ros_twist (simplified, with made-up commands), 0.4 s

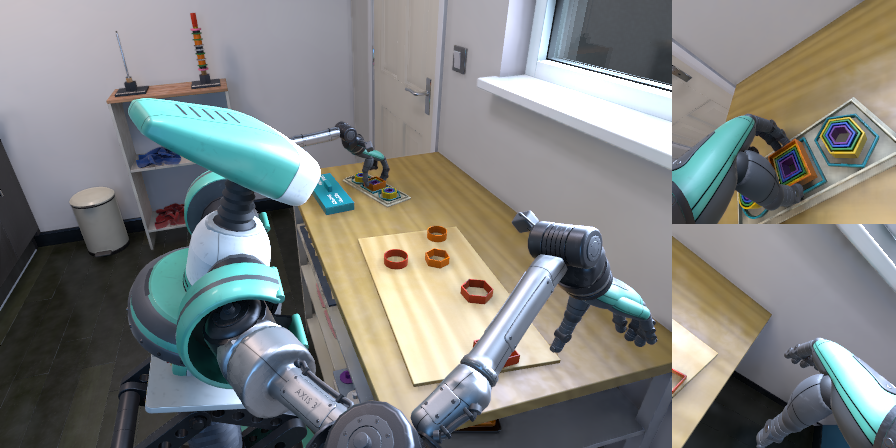R 591 -349 194, 0 0 -100, 100 -1 0, 96, tips 15 -12 123, 21 106 124, 4 106 125, -13 107 122, -28 104 102. L 584 627 35, 1 0 -100, -95 -32 -1, 53, tips 15 -12 125, 24 -80 125, 6 -80 126, -10 -41 64, -21 -39 57. Base. Camera 115 -746 696, 20 84 -50, 97 -25 -5

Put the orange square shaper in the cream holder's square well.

right_twist: {linear: {x: 0.000, y: 0.000, z: 0.000}, angular: {x: 0.00, y: 0.00, z: 0.00}}
right_gripper: {position: 0.096}
right_thumb: {thumb_x: 0.000, thumb_y: 0.000, thumb_z: 0.000}
right_index: {index_x: 0.000, index_y: 0.000, index_z: 0.000}
right_middle: {middle_x: 0.000, middle_y: 0.000, middle_z: 0.000}
right_ring: {ring_x: 0.000, ring_y: 0.000, ring_z: 0.000}
right_little: {little_x: 0.000, little_y: 0.000, little_z: 0.000}
left_twist: {linear: {x: 0.001, y: 0.001, z: -0.014}, angular: {x: 0.00, y: 0.00, z: 0.00}}
left_gripper: {position: 0.055}
left_thumb: {thumb_x: -0.001, thumb_y: 0.010, thumb_z: 0.000}
left_index: {index_x: 0.000, index_y: -0.006, index_z: 0.000}
left_middle: {middle_x: 0.000, middle_y: -0.006, middle_z: 0.000}
left_ring: {ring_x: 0.000, ring_y: 0.000, ring_z: 0.000}
left_little: {little_x: 0.000, little_y: 0.000, little_z: 0.000}
cmd_vel: {linear: {x: 0.000, y: 0.000}, angular: {z: 0.000}}
